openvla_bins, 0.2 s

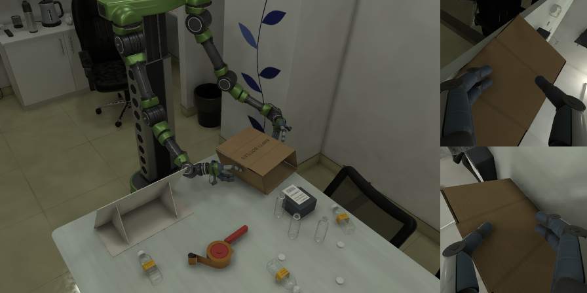R 77 139 1892, 90 24 37, -44 47 76, 72, tips 0 -45 146, 12 44 147, -12 44 147. L 328 -20 2103, -8 89 -44, 35 -39 -85, 72, tips 0 46 145, 12 -44 147, -12 -44 147. Base. Camera 2131, 2 -78 -62

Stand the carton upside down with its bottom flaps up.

136 123 134 128 128 128 148 128 128 127 128 128 128 128 128 128 126 129 126 128 128 127 147 128 128 128 128 128 128 128 128 128 128 128 128
